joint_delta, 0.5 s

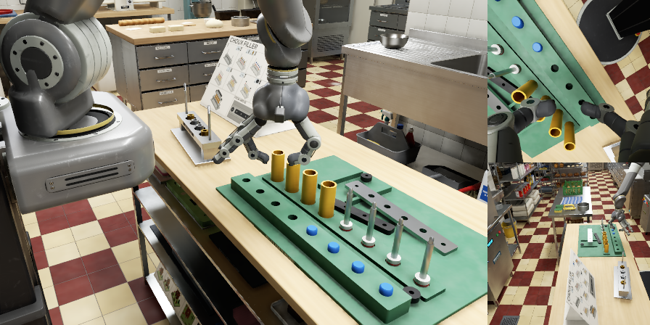R joints 35 28 39 131 -43 36 -119, 452 4 987, -1 0 -100, -77 64 1, 38, tips 0 -32 158, 30 125 157, 0 29 160, -30 124 157. Torso joints 869. Base. Camera -19 -650 1375, 46 78 -44, 86 -51 0

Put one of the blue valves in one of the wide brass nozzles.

R568572407472443438454501t500500500i500501500m500500499r500500500 B500500500
